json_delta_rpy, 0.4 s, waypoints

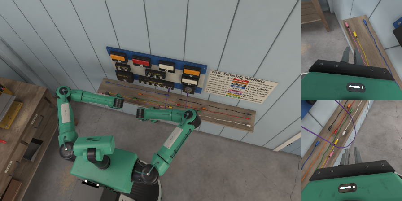R 541 -190 106, 38 -59 -71, -83 -56 1, 17. L 585 230 107, 41 54 -73, 84 -54 7, 16. Base. Camera -94 -419 1713, 41 19 -89, 28 -96 -8

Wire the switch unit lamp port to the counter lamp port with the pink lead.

{"right": {"position": {"x": 2.1, "y": 45.4, "z": -28.8}, "rotation": {"roll": -0.6, "pitch": 0.1, "yaw": -15.4}}, "left": {"position": {"x": 8.6, "y": 121.9, "z": -31.3}, "rotation": {"roll": 1.9, "pitch": 1.3, "yaw": 15.4}}, "base": {"forward": 0.2, "left": 0.0, "turn_left": 0.0}}
